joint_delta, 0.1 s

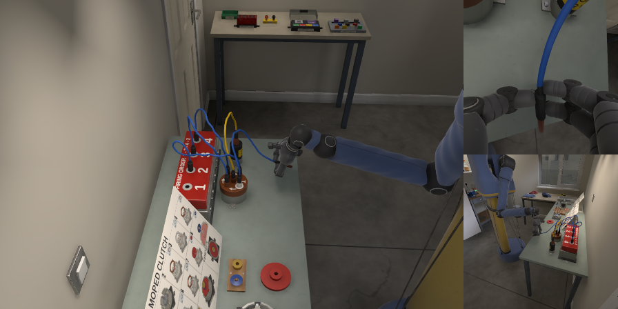R joints -23 -1 70 119 6 -92 82, 35 -824 84, -20 -41 -89, -85 -38 37, 6, tips 0 -16 157, 15 10 159, -15 15 159. Torso joints 921. Base. Camera 1105 -270 1193, -60 -44 -66, -59 81 -1

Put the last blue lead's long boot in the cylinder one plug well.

R462493438527535547578494t500520487i500481489m500483491 B500500500
